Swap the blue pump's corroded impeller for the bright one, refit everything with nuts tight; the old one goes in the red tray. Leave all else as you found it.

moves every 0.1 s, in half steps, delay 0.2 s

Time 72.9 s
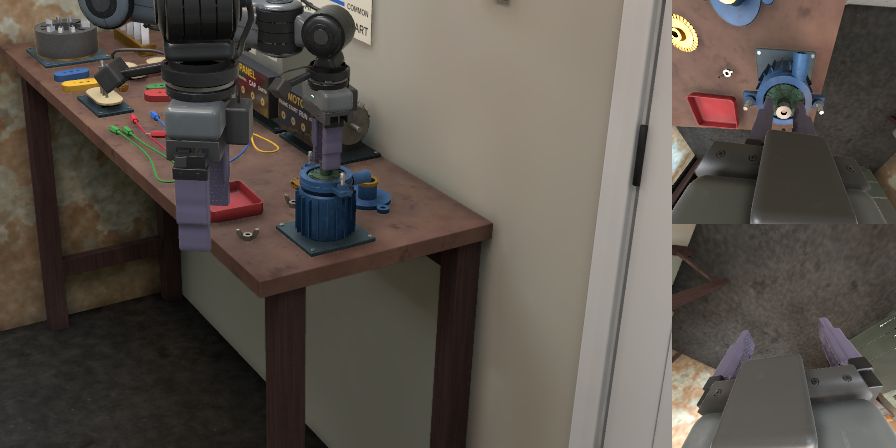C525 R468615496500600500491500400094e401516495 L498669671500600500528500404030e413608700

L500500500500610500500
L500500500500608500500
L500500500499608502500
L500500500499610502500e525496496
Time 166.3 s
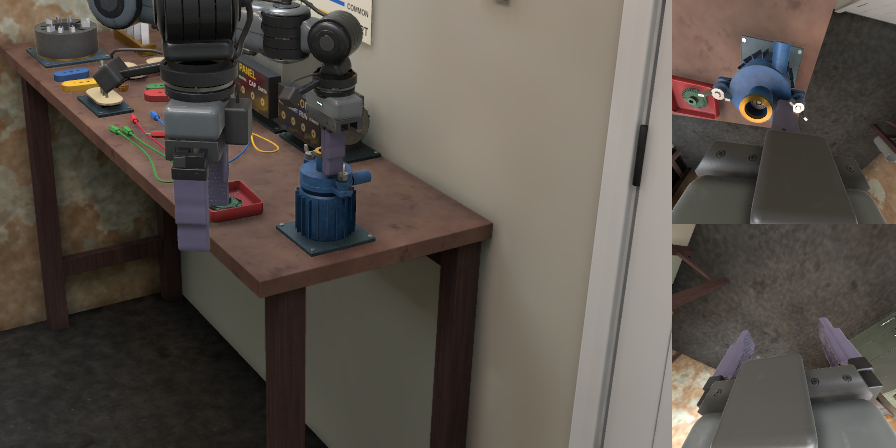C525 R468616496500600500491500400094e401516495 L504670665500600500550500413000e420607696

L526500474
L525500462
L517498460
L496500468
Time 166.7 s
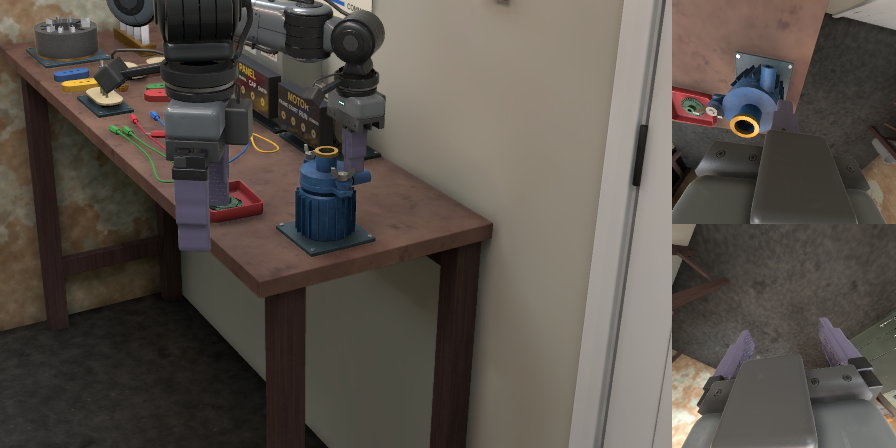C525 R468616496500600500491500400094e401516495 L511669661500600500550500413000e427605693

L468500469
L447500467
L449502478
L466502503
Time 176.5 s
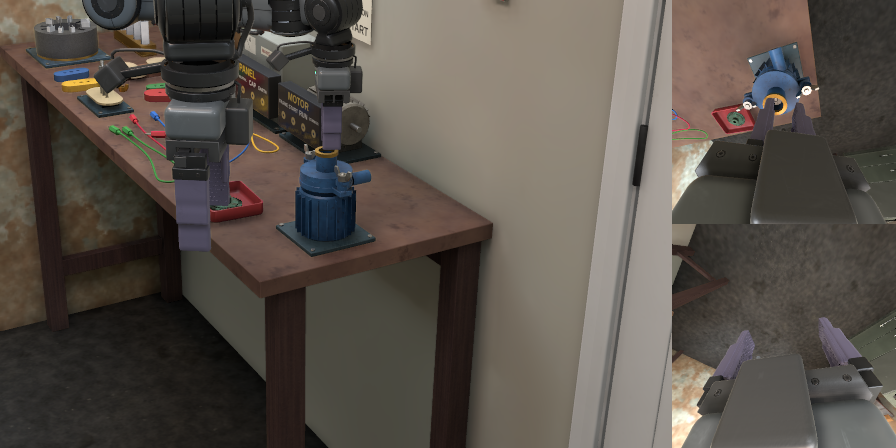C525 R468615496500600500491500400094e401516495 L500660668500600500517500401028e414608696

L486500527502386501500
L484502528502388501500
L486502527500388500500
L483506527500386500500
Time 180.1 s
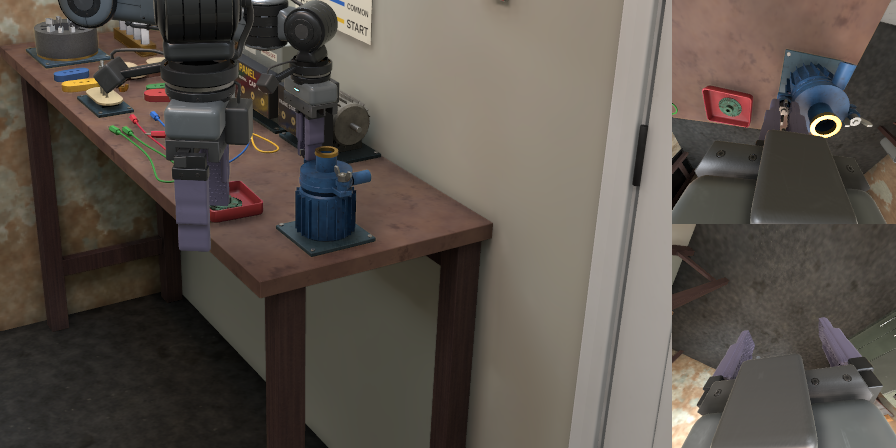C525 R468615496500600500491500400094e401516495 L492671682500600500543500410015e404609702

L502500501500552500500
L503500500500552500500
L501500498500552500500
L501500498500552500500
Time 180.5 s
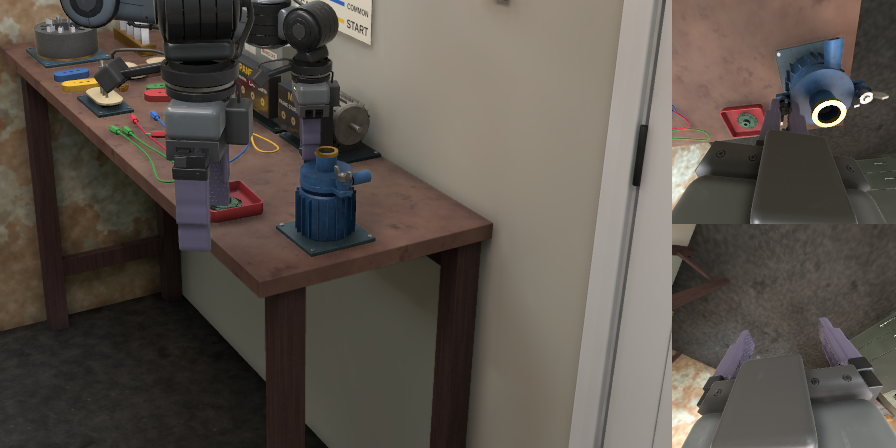C525 R468615496500600500491500400094e401516495 L492671682500600500505500400015e405609702

L501500498500550500500
L501500498498538499500
L501500498498524499500
L501500498500520500500
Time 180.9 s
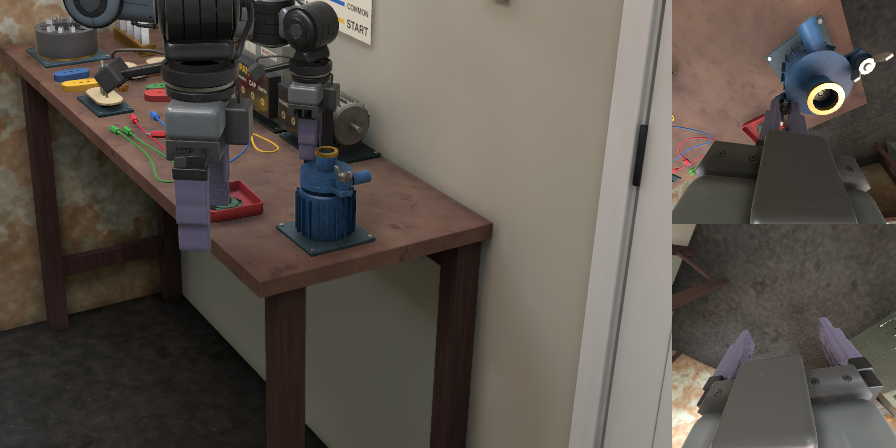C525 R468616496500600500491500400094e401516495 L492671682500600500473500404015e406609702

L501500498500520500500
L501500498500518500500
L501500498500520500500
L501500498498520499500
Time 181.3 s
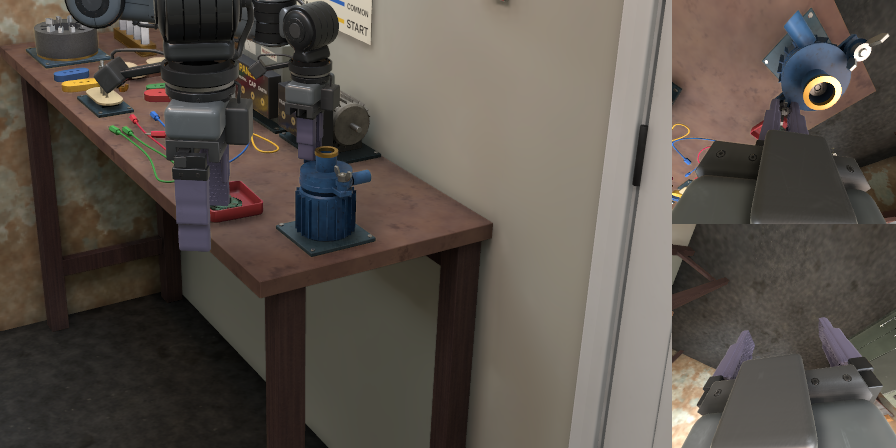C525 R468616496500600500491500400094e401516495 L492671682500600500460500408015e406609702

L501500498498520499500
L501500498500520500500
L500500500500500500500
hold
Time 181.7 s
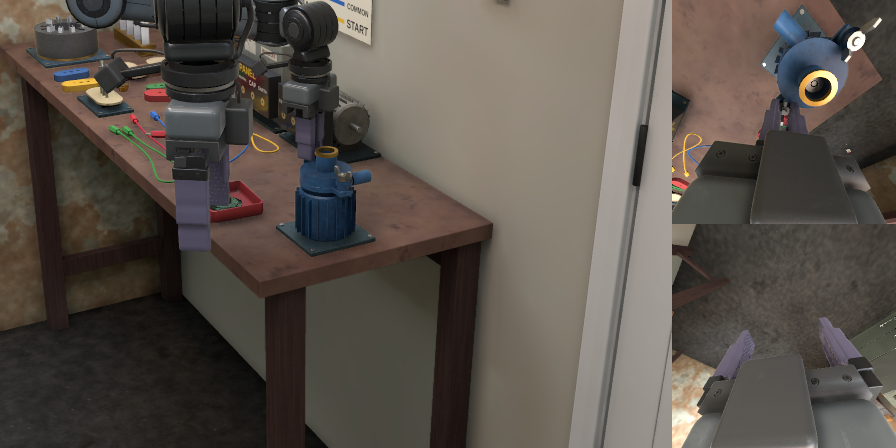C525 R468616496500600500491500400094e401516495 L492671682500600500449500414015e407609702

hold
hold
hold
L500500500500518500500
L500500500500540500500
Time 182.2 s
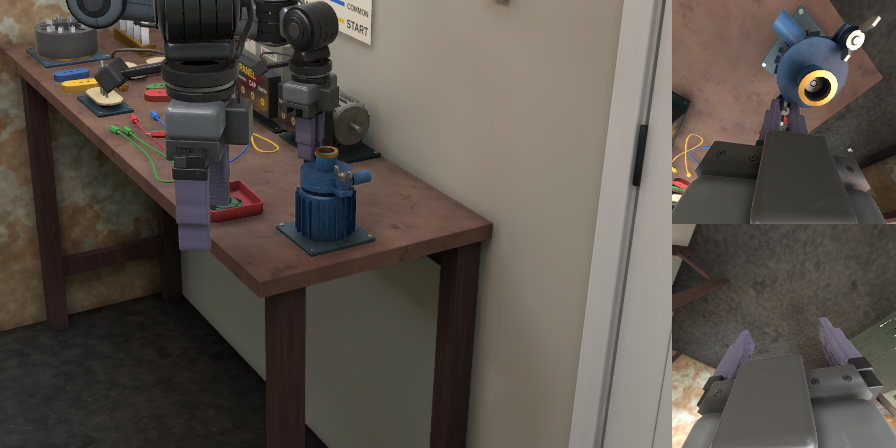C525 R468615496500600500491500400094e401516495 L492671682500600500449500414015e407609702

L500500500500552500500
L500500500500492500500
hold
L500500500500486500500
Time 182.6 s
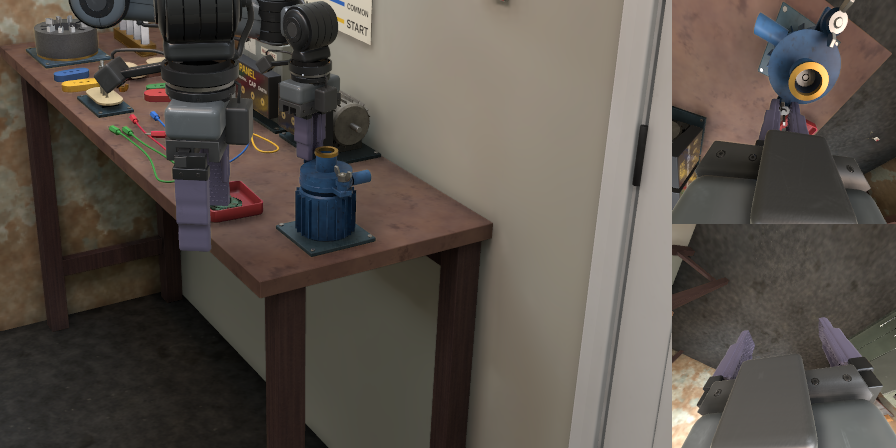C525 R468615496500600500491500400094e401516495 L492671682500600500432500427015e408608701

hold
hold
L500500500500498500514
hold
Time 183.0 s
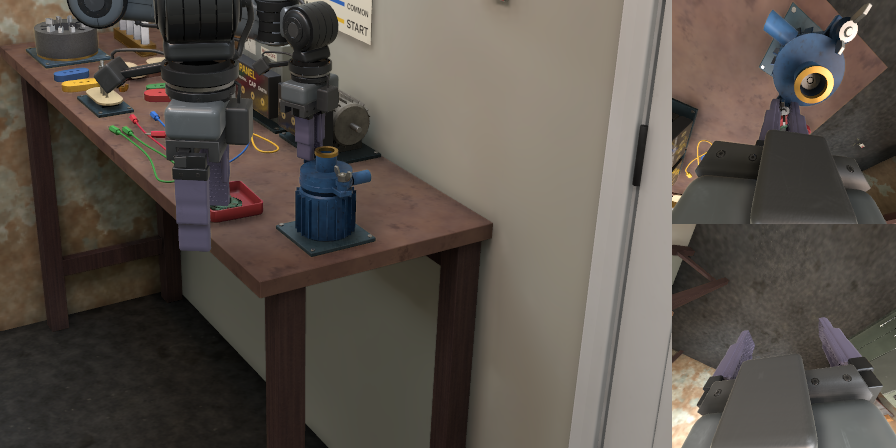C525 R468615496500600500491500400094e401516495 L492671682500600500440500420015e407609702

hold
hold
hold
hold
L500496500
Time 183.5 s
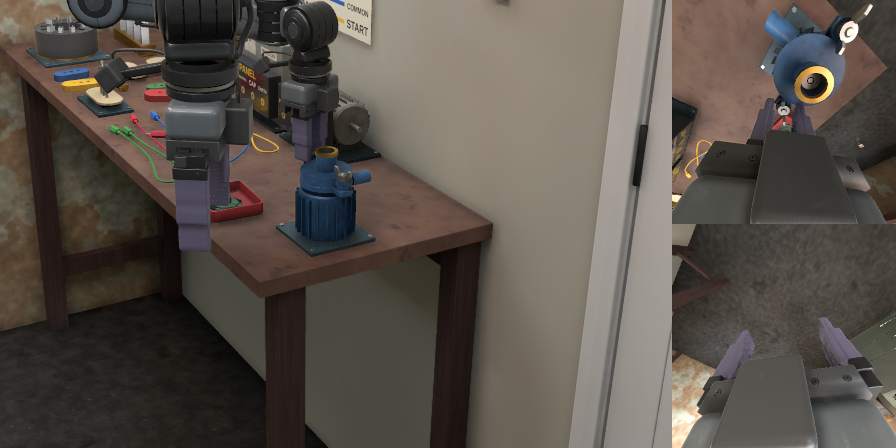C525 R468615496500600500491500400094e401516495 L492671682500600500441500419029e407609702

L500472500
L494448501
L475440504
L457446508
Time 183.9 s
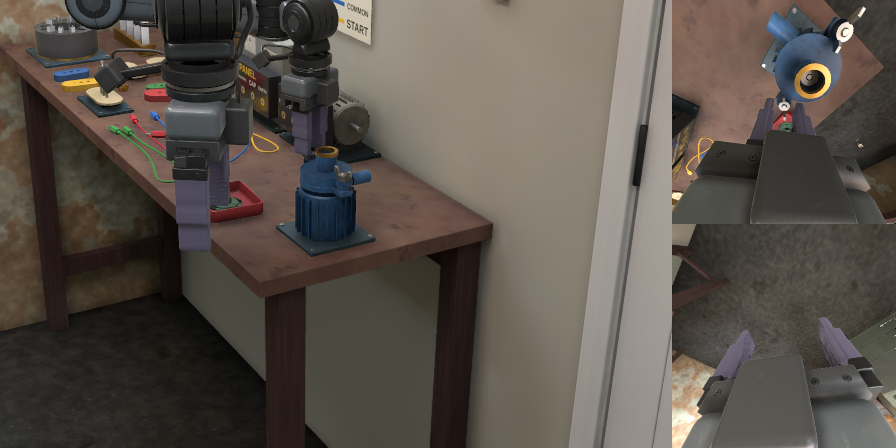C525 R468615496500600500491500400094e401516495 L492666682500600500441500419029e407608700

L468470507e465496484
L490490503e481500516
Le489502529
Le491502530
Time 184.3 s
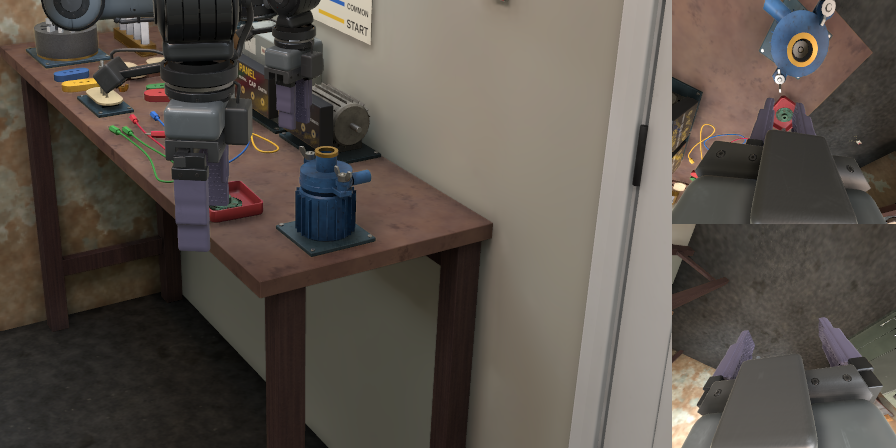C525 R468615496500600500491500400094e401516495 L485657684500600500441500419029e399608692

Le493502530
Le496500529
Le499500529
Le502500528
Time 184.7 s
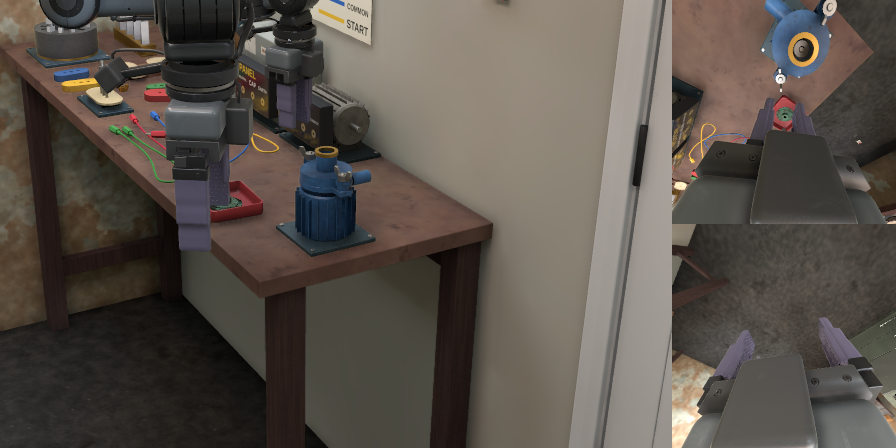C525 R468615496500600500491500400094e401516495 L485657684500600500441500419029e397608698

Le504500525
L500500500e507500525
L497500500500500500540e507500525
L465484507500500500540e478496531
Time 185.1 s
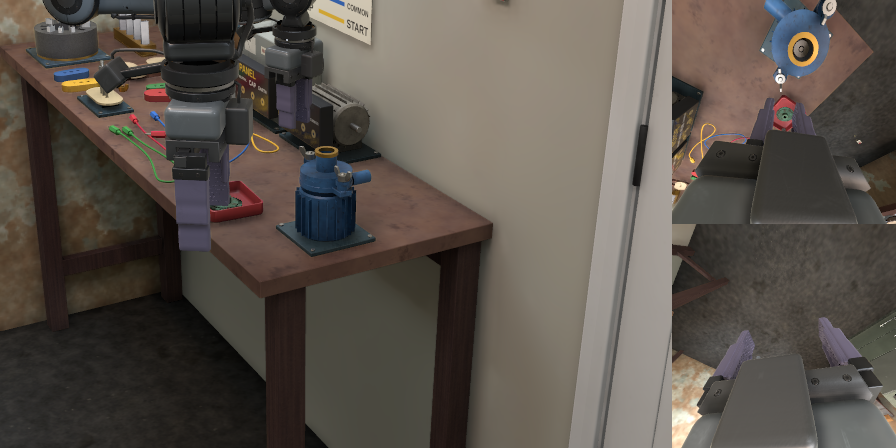C525 R468615496500600500491500400094e401516495 L485657684500600500441500419029e397608704

L428466514500500500540
L424466516500500500540
L445474512500498500540
L471484506500498500540e479492522
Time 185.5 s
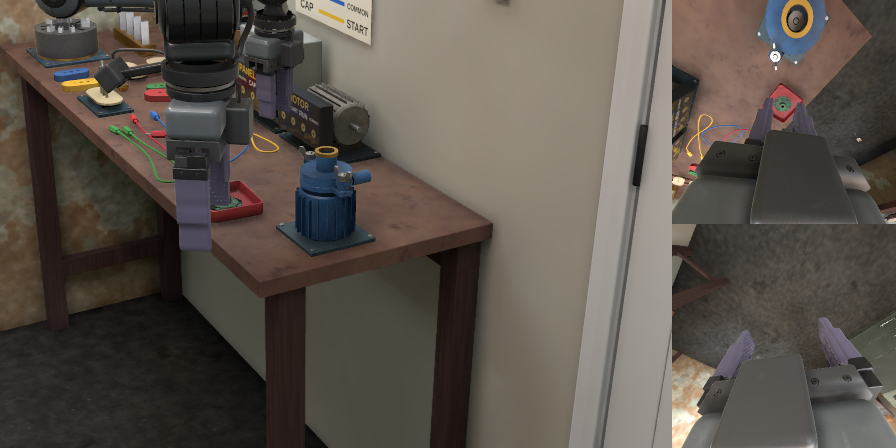C525 R468616496500600500491500400094e401516495 L473651686500600500441500419046e388606713

L490496503502500501534
hold
L501500498
hold
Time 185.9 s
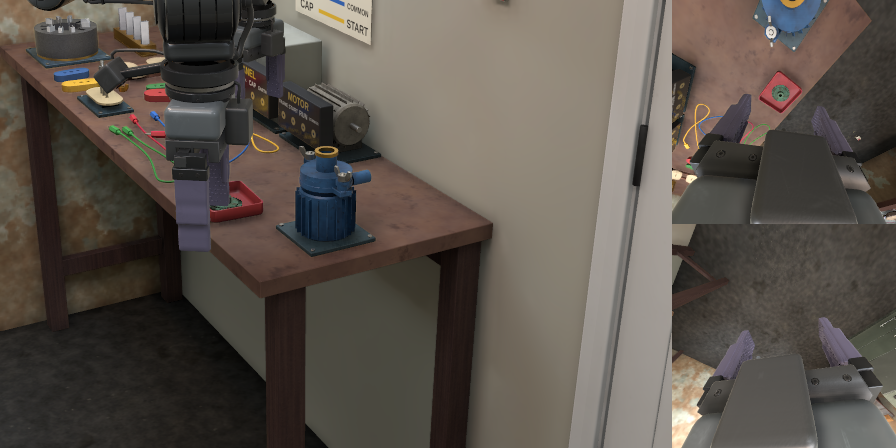C525 R468615496500600500491500400094e401516495 L470650687500600500441501419094e385605716

hold
hold
hold
hold
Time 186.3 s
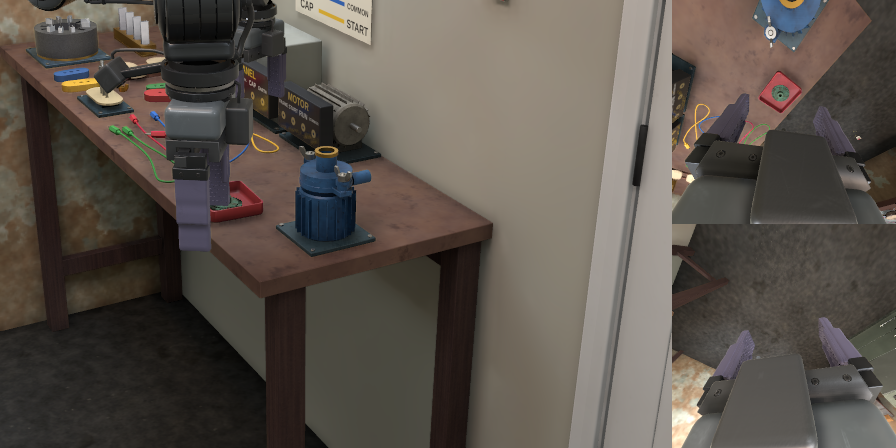C525 R468615496500600500491500400094e401516495 L470650687500600500441500419094e385605716

hold
hold
hold
hold
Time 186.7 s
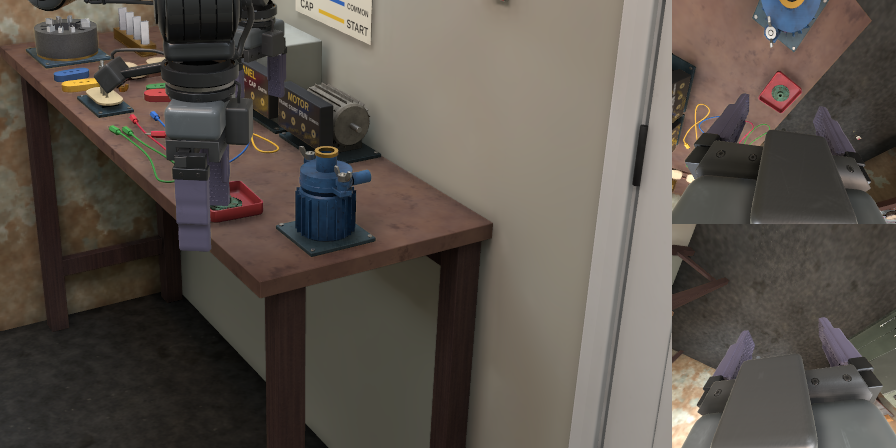C525 R468615496500600500491500400094e401516495 L470650687500600500441500419094e385605716

done
